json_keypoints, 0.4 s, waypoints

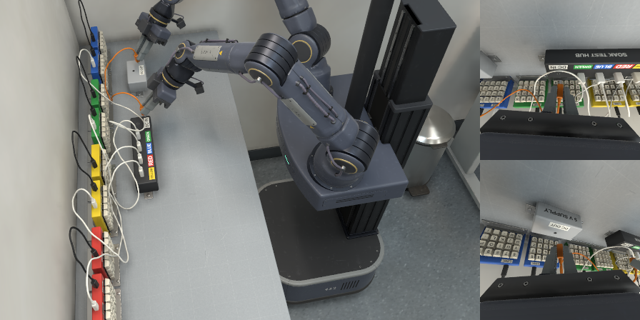R 573 -332 107, 59 27 -76, -46 88 -5, 11. L 570 -94 108, 65 0 -76, 8 99 7, 11. Base. Camera 493 911 1123, -12 -60 -79, -98 19 0
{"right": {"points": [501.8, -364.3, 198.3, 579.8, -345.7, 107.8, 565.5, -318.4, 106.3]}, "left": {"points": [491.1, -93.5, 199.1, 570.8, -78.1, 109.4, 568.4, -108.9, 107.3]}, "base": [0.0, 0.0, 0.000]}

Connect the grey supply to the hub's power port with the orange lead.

{"right": {"points": [514.1, -373.3, 181.8, 595.5, -347.0, 97.2, 587.2, -328.8, 97.2]}, "left": {"points": [504.9, -98.9, 182.7, 589.6, -89.2, 97.6, 589.6, -109.2, 97.7]}, "base": [-0.1, 0.2, 0.000]}
